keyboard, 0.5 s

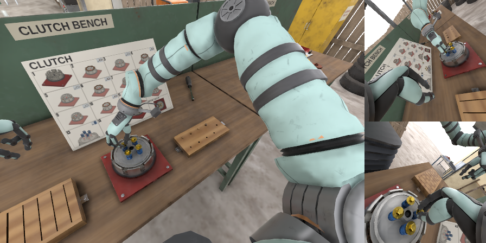R -173 423 310, 0 100 1, -74 0 -68, 6, tips 13 32 104, 21 47 106, 6 53 106. L -364 329 210, 1 100 0, -39 1 -92, 5, tips 13 -27 105, 13 -52 106, 6 -37 62. Base. Head -29 41. Camera 550, 3 71 70, 100 -5 0

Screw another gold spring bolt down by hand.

R> a1 s1 e60 x6 thumb 0 0 -1 index -1 -1 -1 middle -1 -1 -1
